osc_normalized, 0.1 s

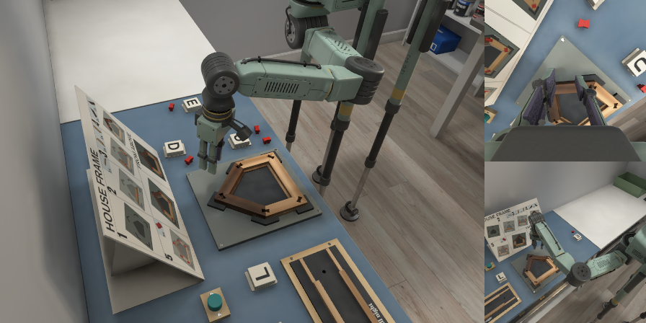R 670 316 98, 6 -5 -100, -79 -61 -2, 35. Base. Camera 895 918 755, -32 -62 -72, -91 42 4

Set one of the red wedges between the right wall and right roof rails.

[0.044, -0.141, -0.006, 0.011, 0.022, -0.041, 0.46, 0.000, 0.000, 0.000]
